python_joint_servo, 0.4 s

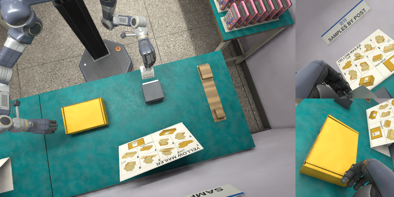R joints 63 72 -63 65 89 -93 -64, 506 -404 927, -6 -12 -99, 46 88 -14, 46, tips 16 16 125, 21 77 125, 4 77 125, -12 78 122, -27 80 110. L joints 50 -6 -23 129 47 -58 -41, 471 231 971, 67 -14 -73, -71 16 -69, 0, tips 15 -41 123, 22 -52 125, 3 -53 125, -13 -49 121, -28 -50 110. Torso joints 540. Base. Camera 813 63 1937, -17 9 -98, 46 89 0
right.servo_j([1.101, 1.263, -1.100, 1.132, 1.547, -1.632, -1.125])
right.gripper.move(0.046)
right.move_thumb(0.016, 0.016, 0.125)
right.move_index(0.021, 0.077, 0.125)
right.move_middle(0.004, 0.077, 0.125)
right.move_ring(-0.012, 0.078, 0.122)
right.move_little(-0.027, 0.080, 0.110)
left.servo_j([0.871, -0.103, -0.400, 2.244, 0.817, -1.008, -0.709])
left.gripper.move(0.000)
left.move_thumb(0.015, -0.041, 0.123)
left.move_index(0.022, -0.052, 0.125)
left.move_middle(0.003, -0.053, 0.125)
left.move_ring(-0.013, -0.049, 0.121)
left.move_little(-0.028, -0.050, 0.110)
torso.move(0.540)
base.move(0.000, 0.000, 0.000)

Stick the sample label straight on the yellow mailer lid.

right.servo_j([1.102, 1.263, -1.100, 1.134, 1.547, -1.632, -1.125])
right.move_thumb(0.015, 0.016, 0.125)
left.servo_j([0.582, 0.214, -0.628, 2.154, 0.229, -1.082, -0.050])
left.move_thumb(0.016, -0.051, 0.119)
left.move_index(0.020, -0.045, 0.122)
left.move_middle(0.004, -0.050, 0.123)
